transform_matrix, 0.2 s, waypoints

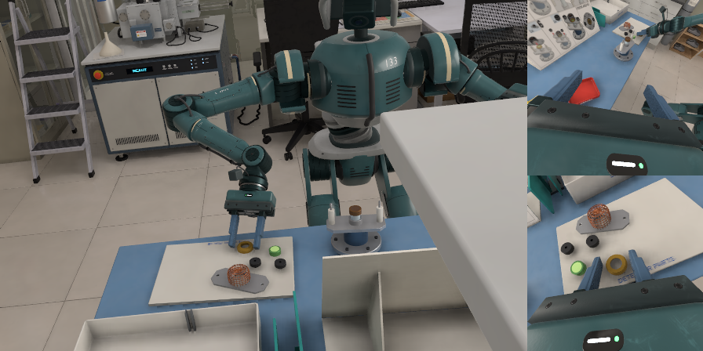R 519 -379 25, 77 -24 -59, -30 -95 -1, 48. L 463 206 205, 32 -83 -46, -94 -34 -4, 110. Camera 1476 -317 719, -88 0 -48, 6 99 -10
right matrix: 0.563 -0.301 0.770 0.519 -0.182 -0.954 -0.239 -0.379 0.806 -0.005 -0.592 0.025; gripper: 0.048
left matrix: 0.129 -0.939 0.319 0.463 -0.446 -0.342 -0.827 0.206 0.886 -0.036 -0.463 0.205; gripper: 0.110

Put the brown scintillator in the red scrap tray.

right matrix: 0.564 -0.300 0.770 0.518 -0.182 -0.954 -0.238 -0.368 0.805 -0.006 -0.593 0.049
